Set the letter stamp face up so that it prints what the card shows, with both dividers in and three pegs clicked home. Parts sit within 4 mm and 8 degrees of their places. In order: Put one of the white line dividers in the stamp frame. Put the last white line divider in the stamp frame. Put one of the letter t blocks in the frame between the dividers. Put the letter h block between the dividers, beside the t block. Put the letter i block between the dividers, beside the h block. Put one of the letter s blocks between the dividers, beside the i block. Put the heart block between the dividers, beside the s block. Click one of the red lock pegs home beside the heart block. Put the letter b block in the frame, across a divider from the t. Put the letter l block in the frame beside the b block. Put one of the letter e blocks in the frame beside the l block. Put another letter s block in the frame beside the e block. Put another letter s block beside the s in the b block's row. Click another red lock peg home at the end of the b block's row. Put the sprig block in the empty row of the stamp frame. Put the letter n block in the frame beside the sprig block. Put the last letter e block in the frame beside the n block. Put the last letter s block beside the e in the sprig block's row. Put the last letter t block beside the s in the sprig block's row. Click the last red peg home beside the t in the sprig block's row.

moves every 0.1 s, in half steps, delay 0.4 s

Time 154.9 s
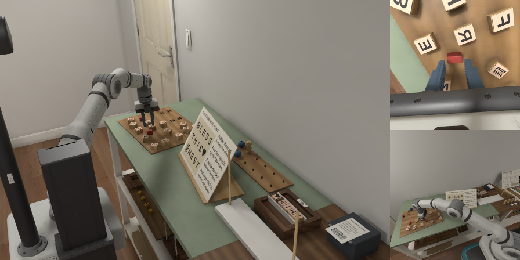C528 R421729712500600500597500526031e399642627

R500532500
R500528498
R500524498
R500514500
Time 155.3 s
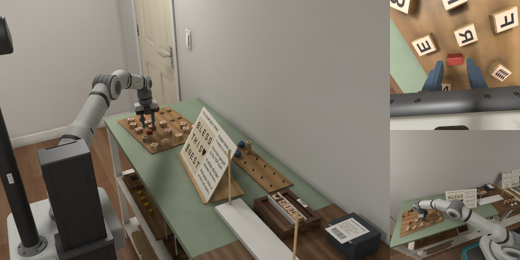C528 R421733712500600500597500526038e399643627

hold
hold
hold
hold
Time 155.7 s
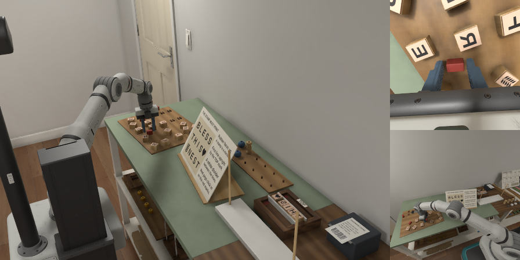C528 R421738712500600500597500526038e399645628

hold
hold
hold
R498498500500500500462
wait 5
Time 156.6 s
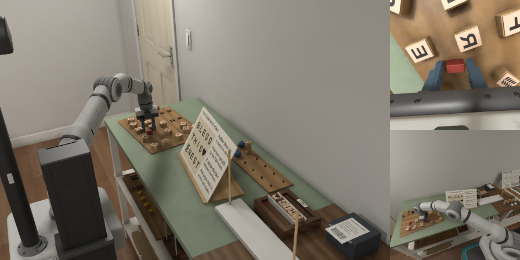C528 R420738712500600500597500526034e399646628

R502494498
R502482498
R500464500
R500450500
R508438490
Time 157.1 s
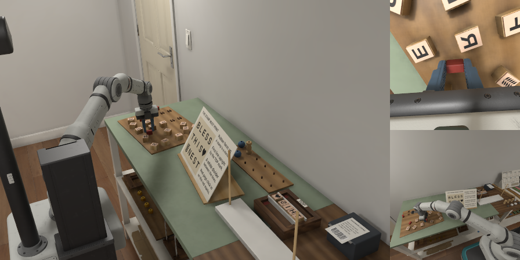C528 R420738712500600500597500526029e399646628

R528428473
R552424450
R574424428500498502500
R588430413
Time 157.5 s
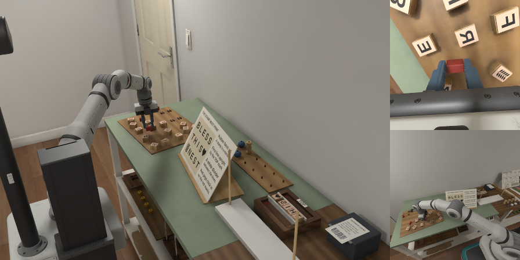C528 R420732712500600500597500526029e399643627

R594438410498496500500
R592444410
R592444410
R594436410500498500500
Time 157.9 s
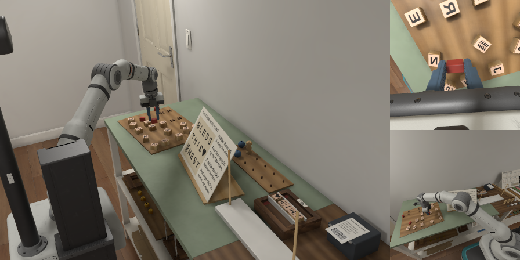C528 R432716701499600501596500527029e402629619

R594430410
R592426410498496500500
R592424410
R594426410498498498500
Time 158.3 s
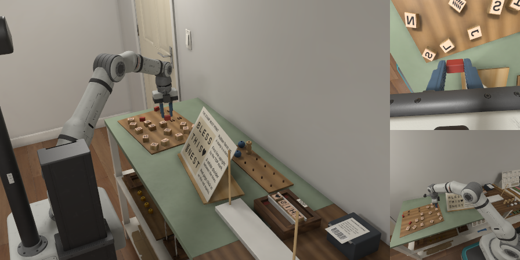C528 R451704683499600500596500528029e409616606

R596428410500498498500
R596434412
R598440411500498500500
R598452411498498500500
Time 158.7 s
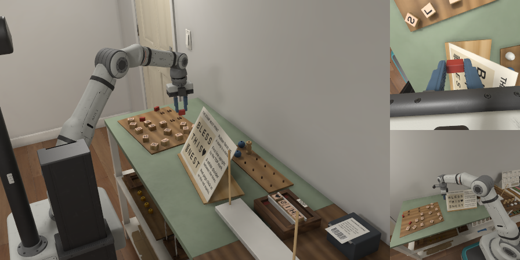C528 R469689664499600500595501530029e415608594

R598462413498496500500
R596478414
R596492412
R596508412500498498500
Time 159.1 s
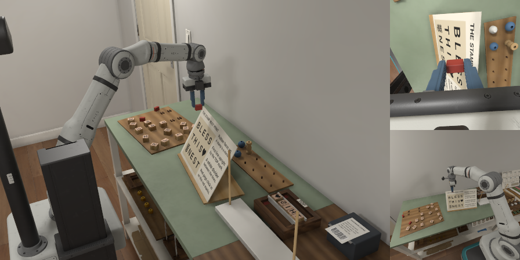C528 R489676646499600500595500532029e422605583

R594520412
R592538410500496500500
R587552409
R583566408
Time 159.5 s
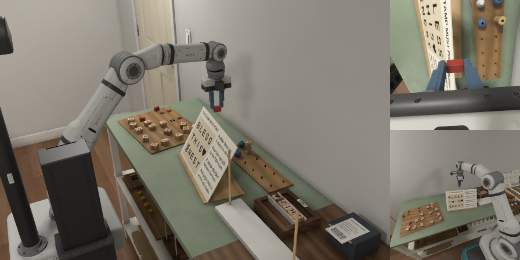C528 R508672629499600500594501534029e431607577

R577574407498498498500
R572582406
R566586403500496498500
R561588400
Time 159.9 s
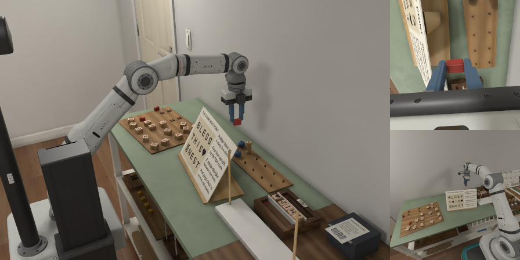C528 R527680610499600500593501536029e442614571

R555584399
R551586399500498500500
R547588398498496500500
R539584410
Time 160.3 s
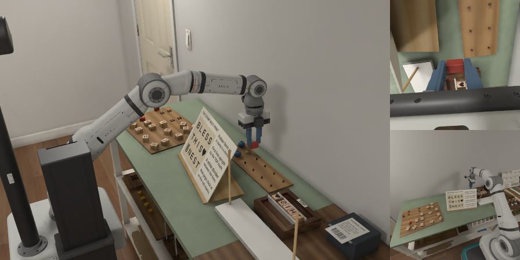C528 R541697591499600500593501538029e453623563

R528568430500498498500
R517552458
R507536482
R501526496
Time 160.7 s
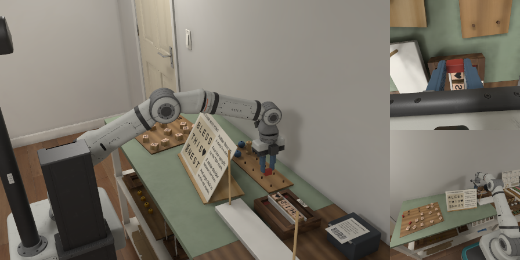C528 R551715570499600500592501539029e462634554

hold
hold
hold
hold
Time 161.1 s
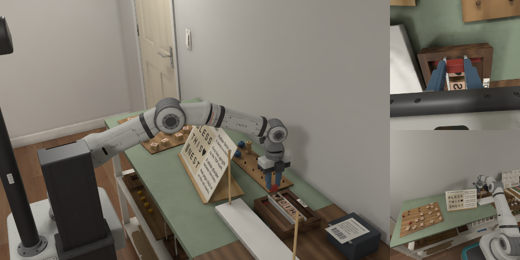C528 R554725563500600500592500540029e466640550

hold
hold
R500500502
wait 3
R500496500502500502500
R500492500
R500494500502500502500
R500496500
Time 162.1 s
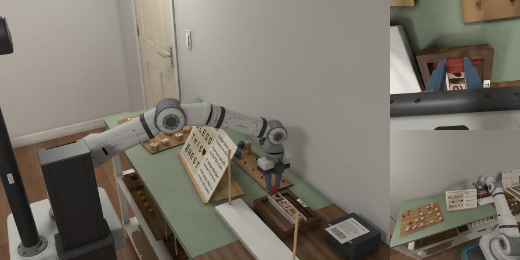C528 R554726563500600500592500540029e466641550

hold
hold
R500502500
R500508500
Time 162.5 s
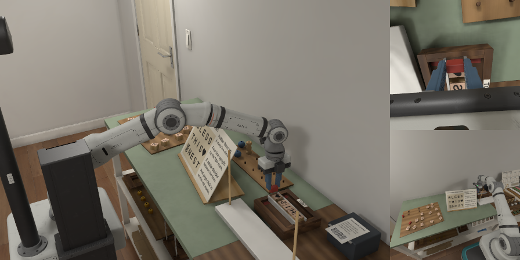C528 R554725563499600501592500540029e466641549

R500512500
R500512500
R502510500
R502510498
R503510495
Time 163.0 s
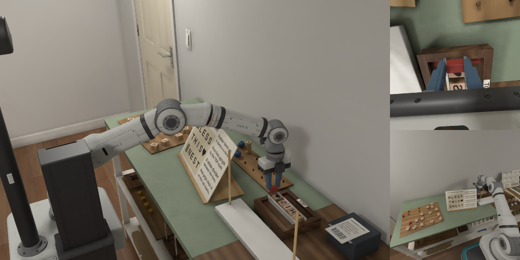C528 R554725563499600501592500540029e466641549

R503506491
R504502489
R504500489
R504500489
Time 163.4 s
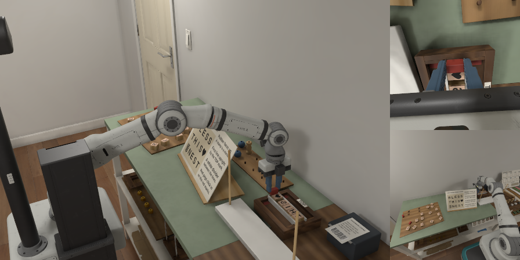C528 R555728563499600501592500540029e467643549

R504500489
hold
R502502498
R500506502
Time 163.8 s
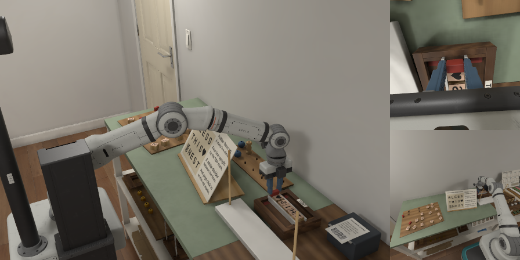C528 R555729561499600501592500540029e467644548

R498510502
R498510502
R500510500
R500508500
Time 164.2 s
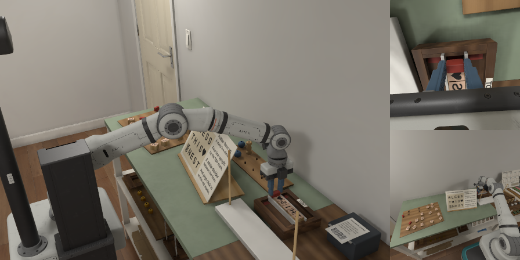C528 R556729559499600501592500540029e468645548

hold
hold
R500498500500500500510
R500500500500500500505
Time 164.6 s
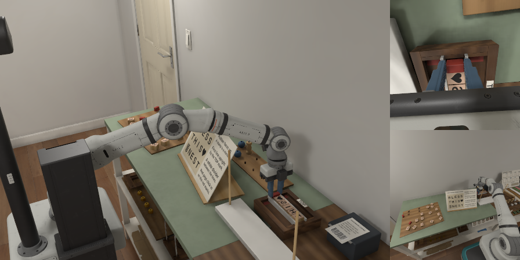C528 R556731560499600501592500540029e468646548

R500500500
R500494500500500498500
R500486500497500496500
R500486500
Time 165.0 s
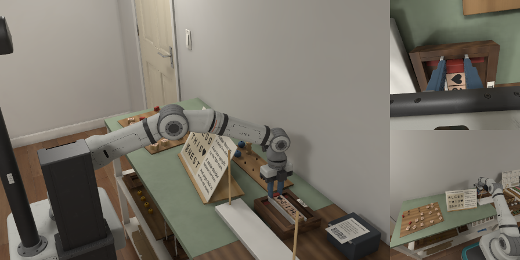C528 R556732560499600501592500540032e468646548

hold
hold
hold
hold
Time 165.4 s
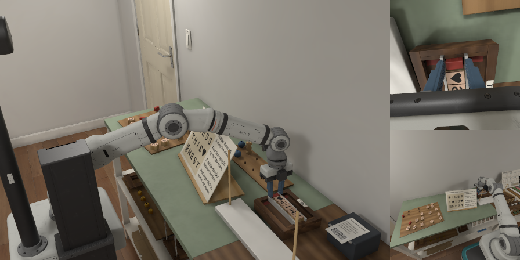C528 R556730559500600501592500540034e468644548

R500500500498500500466
hold
R500500500500500500500
hold
hold
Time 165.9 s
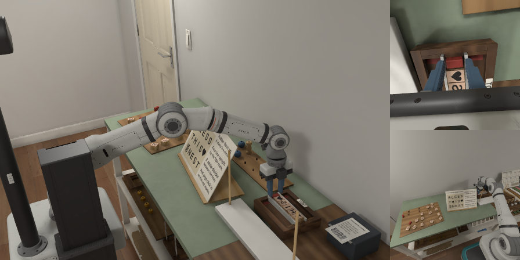C528 R556730560500600500592500540034e467644548

hold
hold
hold
hold
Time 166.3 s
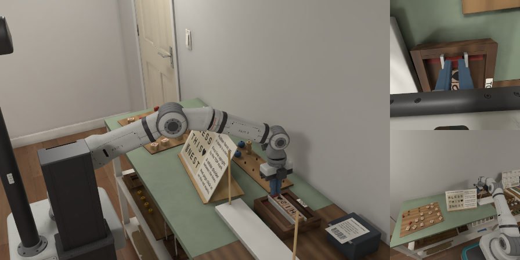C528 R556730559500600500592500540006e468644548

R496506503
R496510503
R496514503
R498514502
R498518500
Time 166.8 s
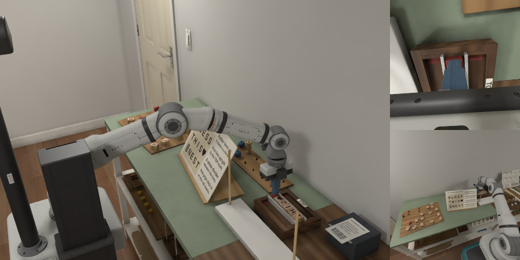C528 R556730559500600500592500540000e468644548

R500522500
R500524500
R500522500
hold
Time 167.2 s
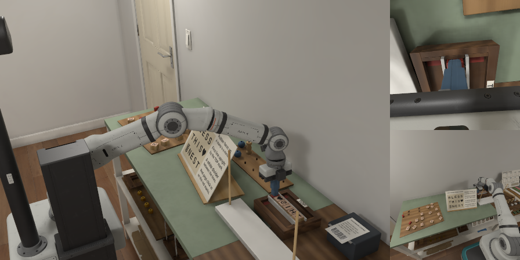C528 R555731560501600500592499540000e467644548

hold
R500500500
R500484500
R500480500
R498484500
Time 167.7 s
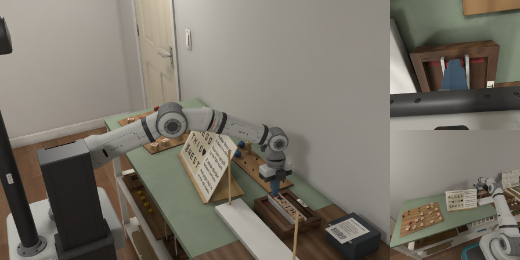C528 R555731560501600500592499540000e468644548

hold
hold
R500498500
R500496500500500500536
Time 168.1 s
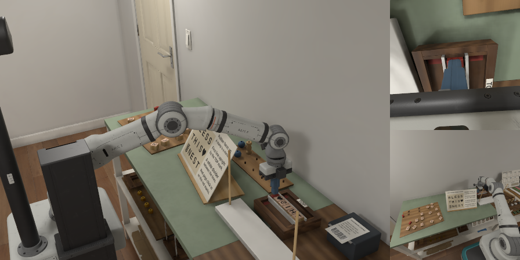C528 R555729560500600500592500540000e467643548

R500492500
R496478513
R492458536500496500500
R484450568500492500500
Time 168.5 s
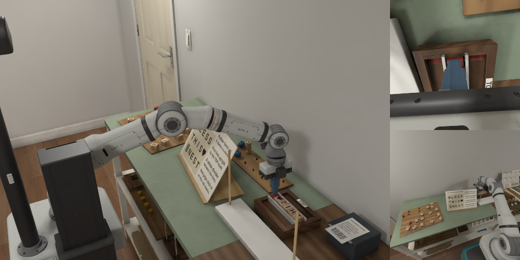C528 R555729560500600500592500540000e467643548

R473454596500488500500
R463454612500488500500
R458446619500486500500
R456436618500486502500
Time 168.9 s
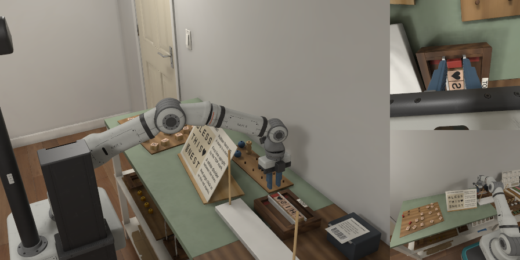C528 R554723564500600500591500541031e466641550

R452434616500486502500
R447438613500486500500
R443440614500486500500
R447448599500488502500
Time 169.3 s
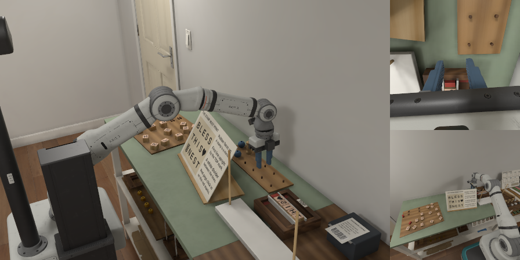C528 R547713587501600500587500549036e461634560

R457462575500490502500
R471480544
R485490519
hold
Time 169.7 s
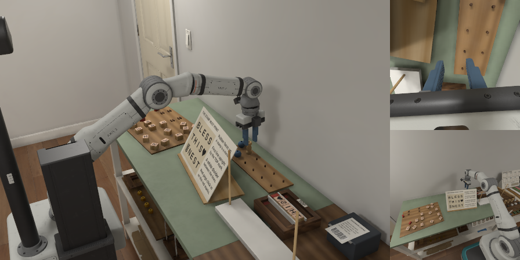C528 R536700610500600499582500558036e454628571

hold
hold
hold
B504500500
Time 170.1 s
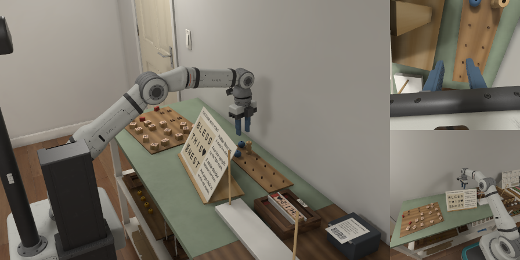C528 R531696618500600499580501560036e450626575

B513500499
B525500497
B532500495
B531500494
B521500493
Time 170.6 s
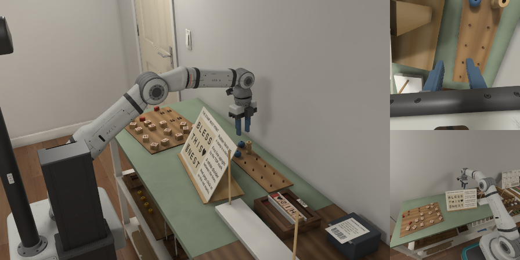C528 R531696618499600500580501560036e450626576

hold
hold
hold
hold
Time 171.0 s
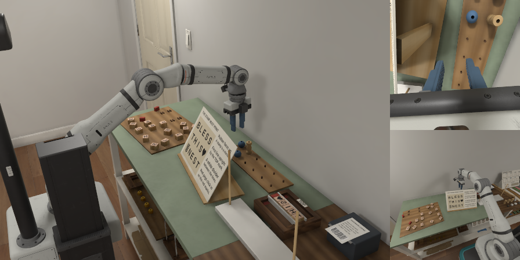C528 R526696629500600499580501560036e445626586

hold
hold
hold
hold
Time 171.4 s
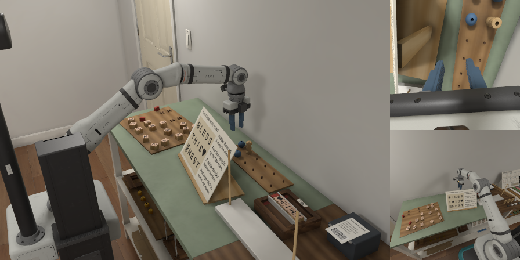C528 R526696629499600500580501560036e444626587

R491484520500498500500 B500500500
R483468544500494500500
R468450573500488500500
R457442589500486500500
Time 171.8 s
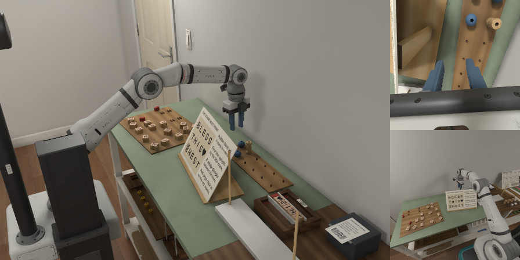C528 R526696629499600500580501560036e444626587

R442438598500486500500
R432446596500484500500
R419458592500484500500
R410472587500484500500
